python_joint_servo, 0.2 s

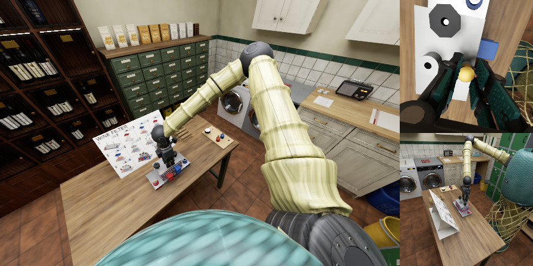R joints 111 25 49 118 94 53 160, 597 -32 145, 0 0 -100, -97 -26 0, 22. Torso joints 820. Base. Camera 126 -32 812, 66 -27 -70, -38 -92 0
arm.servo_j([1.945, 0.430, 0.847, 2.067, 1.639, 0.926, 2.797])
arm.gripper.move(0.022)
torso.move(0.820)
base.move(0.000, 0.000, 0.000)

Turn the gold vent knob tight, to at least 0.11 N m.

arm.servo_j([1.944, 0.431, 0.847, 2.066, 1.638, 0.926, 2.797])
arm.gripper.move(0.032)
